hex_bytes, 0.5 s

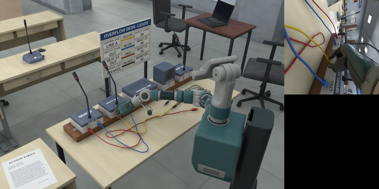R -140 1061 1389, -49 77 41, -72 -9 -68, 3, tips 16 35 125, 19 59 127, 6 45 63, -10 43 56, -22 42 51. Base. Camera 1128, 0 55 84, 100 0 0

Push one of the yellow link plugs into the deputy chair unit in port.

7FB806803800800800E867E97108387D68F683A80080080D804801811800800800800800800
